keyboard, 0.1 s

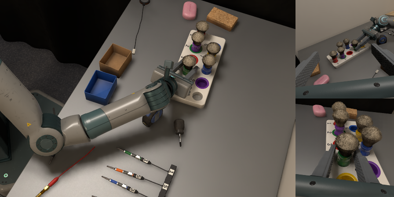R 168 1055 793, 47 43 77, 85 0 -52, 44. L -14 833 1096, 61 26 -74, -78 4 -63, 128. Camera 1107, 2 85 53, 100 -2 0

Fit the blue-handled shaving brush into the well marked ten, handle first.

R> a5 r3 s7
